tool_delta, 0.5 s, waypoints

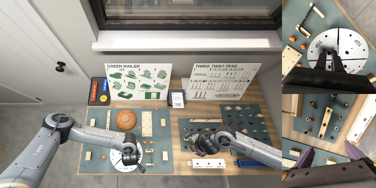R 299 824 3, 0 100 0, 51 0 -86, 94. L -51 877 -50, -1 100 1, -85 0 -53, 20. Base. Head 0 69. Camera 1814, 0 93 36, 100 0 0

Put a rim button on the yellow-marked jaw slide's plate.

R500500500 L481512475498502467509 B500500500
